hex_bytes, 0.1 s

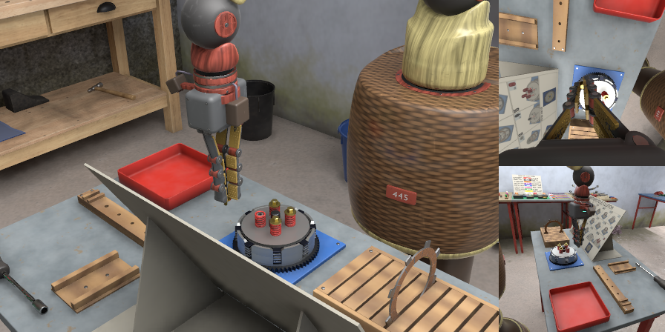R -58 495 814, 1 100 0, 56 -1 83, 6. Camera 620, -2 49 87, 100 3 0

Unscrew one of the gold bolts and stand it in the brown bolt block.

89D7608157FF804A7DFFF
